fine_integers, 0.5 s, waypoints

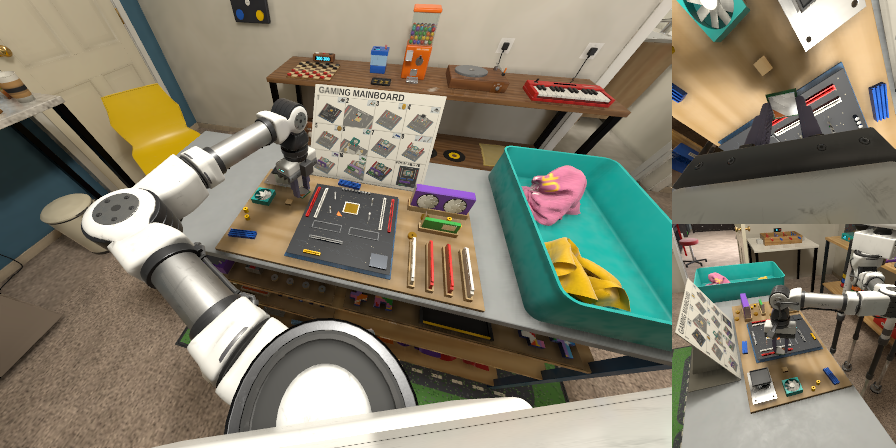R 773 38 903, 0 -1 -100, 73 -68 1, 33. Base. Camera 246 -9 1369, 63 -7 -77, -11 -99 0
77269,3817,90298,28750,12483,4,3327,0,0,0

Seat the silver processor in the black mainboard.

74281,-4972,92148,31297,1954,18,3004,-29,-4,-1
